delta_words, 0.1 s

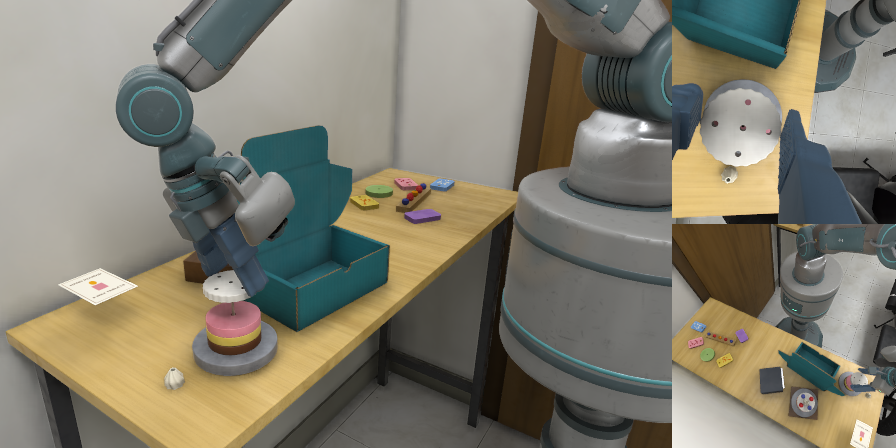R -105 313 587, 34 93 17, 71 -13 -69, 71. Camera 434, 0 37 93, 100 -1 0

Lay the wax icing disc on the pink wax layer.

R down 12 tipaway 0 close 5
